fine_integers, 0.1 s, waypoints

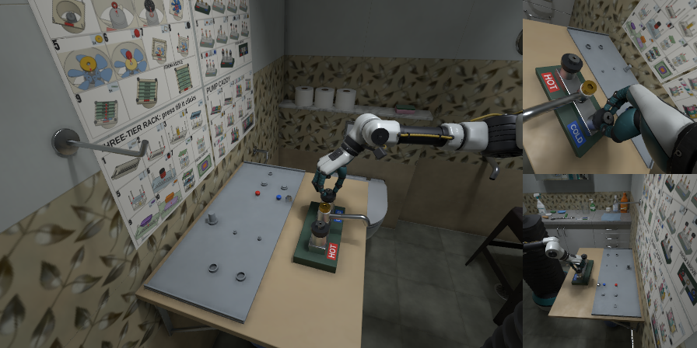R 454 -486 129, 0 -1 -100, 96 27 -1, 26, tips 15 26 125, 24 67 125, 6 67 125, -10 40 64, -22 39 59. Base. Camera 594 200 638, 9 -83 -55, -100 -8 -3
45380,-48552,12882,18992,24975,-176,2600,1504,2640,12465,2404,6738,12508,581,6743,12535,-957,3967,6441,-2165,3908,5901,0,0,0

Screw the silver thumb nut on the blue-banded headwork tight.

45464,-48743,12898,8175,30346,-83,2596,1509,2643,12469,2403,6654,12506,580,6741,12540,-956,4016,6579,-2151,3913,5929,-8,2,-7
